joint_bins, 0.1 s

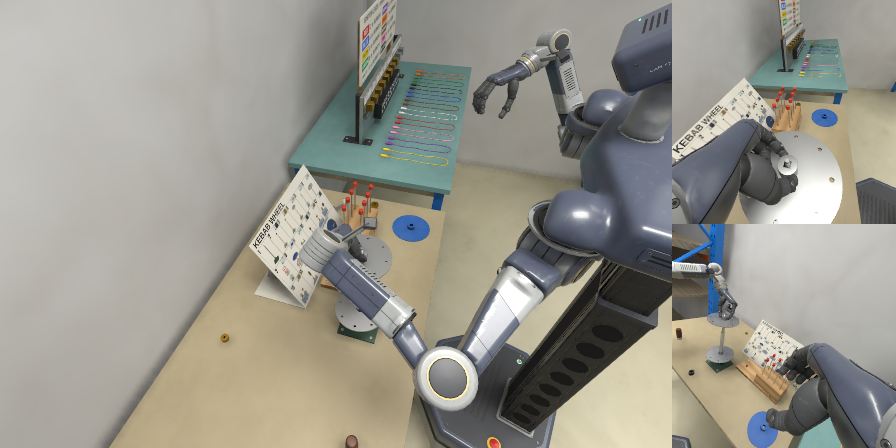R joints 84 67 -34 108 117 -102 -1, 332 -290 1233, 0 42 -91, 79 55 26, 50, tips 15 14 124, 21 80 125, 4 79 126, -12 80 122, -28 82 109. L joints 69 73 -75 84 113 -81 -21, 456 250 1065, -33 -37 -87, -74 68 0, 13, tips 15 -28 124, 16 -67 125, 7 -45 63, -10 -43 56, -22 -42 50. Torso joints 640. Base. Camera 165 760 1753, 41 -58 -71, -84 -55 -4

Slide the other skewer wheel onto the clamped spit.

128 129 128 127 129 128 129 132 128 128 128 128 128 128 128 128 128 128 128 128 128 128 128 129 124 123 127 126 132 123 0 128 128 128 128 128 128 128 128 128 128 128 128 128 128 128 127 128 128 128
